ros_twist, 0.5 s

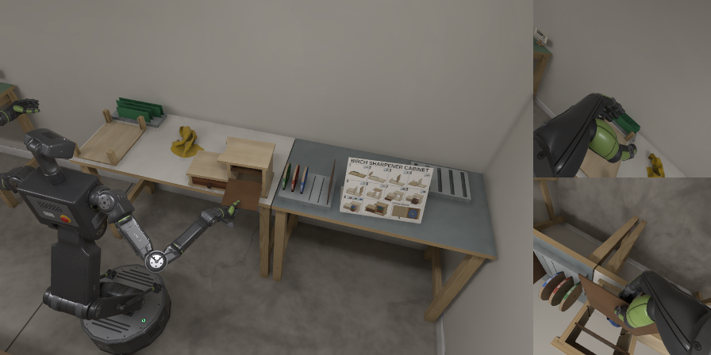R 361 -662 122, 96 -26 9, 7 -7 -99, 0, tips 15 39 123, 20 52 125, 5 51 124, -13 49 121, -27 50 108. L 398 407 460, 67 -69 -26, -72 -70 -2, 60, tips 15 -10 124, 21 -85 126, 4 -84 126, -13 -85 122, -28 -87 109. Base. Camera -750 -1118 1528, 67 19 -71, 28 -96 1

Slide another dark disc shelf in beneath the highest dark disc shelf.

right_twist: {linear: {x: -0.029, y: -0.004, z: 0.017}, angular: {x: -0.04, y: 0.11, z: 0.00}}
right_gripper: {position: 0.000}
right_thumb: {thumb_x: 0.000, thumb_y: 0.000, thumb_z: 0.000}
right_index: {index_x: 0.000, index_y: 0.000, index_z: 0.000}
right_middle: {middle_x: 0.000, middle_y: 0.000, middle_z: 0.000}
right_ring: {ring_x: 0.000, ring_y: 0.000, ring_z: 0.000}
right_little: {little_x: 0.000, little_y: 0.000, little_z: 0.000}
left_twist: {linear: {x: -0.001, y: 0.000, z: 0.000}, angular: {x: 0.00, y: 0.00, z: 0.00}}
left_gripper: {position: 0.060}
left_thumb: {thumb_x: 0.000, thumb_y: 0.000, thumb_z: 0.000}
left_index: {index_x: 0.000, index_y: 0.000, index_z: 0.000}
left_middle: {middle_x: 0.000, middle_y: 0.000, middle_z: 0.000}
left_ring: {ring_x: 0.000, ring_y: 0.000, ring_z: 0.000}
left_little: {little_x: 0.000, little_y: 0.000, little_z: 0.000}
cmd_vel: {linear: {x: 0.000, y: 0.000}, angular: {z: 0.000}}
